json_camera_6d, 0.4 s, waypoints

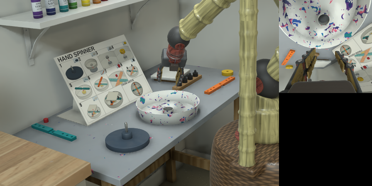R 121 -60 1741, -7 49 87, -100 -4 -6, 62. Base. Camera 703, -8 -93 -35
{"arm": {"position": [0.121, -0.060, 1.741], "rotation": [-0.006, 0.870, -0.493, -0.998, -0.039, -0.056], "gripper": 0.062}, "base": [0.000, 0.000, 0.000]}

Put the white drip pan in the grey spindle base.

{"arm": {"position": [0.125, -0.020, 1.755], "rotation": [-0.006, 0.870, -0.493, -0.998, -0.039, -0.056], "gripper": 0.062}, "base": [0.000, 0.000, 0.000]}
